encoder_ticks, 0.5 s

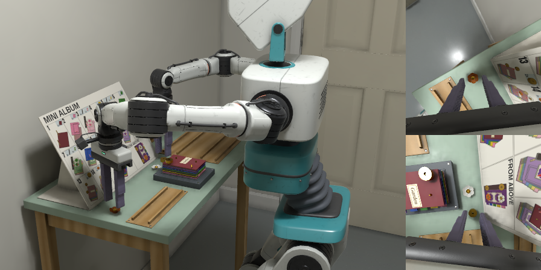R joints 87 29 -89 95 87 -89 -4, 471 -107 30, 1 0 -100, 94 -34 1, 33. L joints 109 50 -119 102 -80 73 -68, 465 264 29, 0 0 -100, 90 -44 0, 46. Torso joints 295. Base. Camera -188 1409 728, 30 -88 -36, -95 -32 0
3038,2377,1031,3133,3036,1032,2005,33,3289,2613,692,3207,1132,2883,1271,46,295,0,0,2048

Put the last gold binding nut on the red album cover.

3022,2376,1024,3132,3021,1044,2007,34,3290,2613,692,3209,1132,2883,1273,46,295,0,0,2048
